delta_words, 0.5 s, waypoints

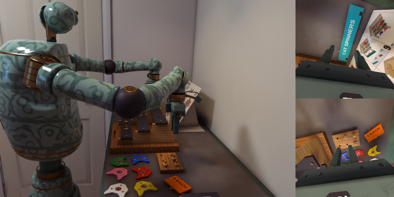R 116 343 861, -1 100 0, 11 0 -99, 23. L 46 352 1438, 0 100 0, 99 0 15, 63. Base. Camera 504, 0 24 97, 100 -2 0

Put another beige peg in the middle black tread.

R right 3 down 113 near 6 cw 1 L away 1 B500500500
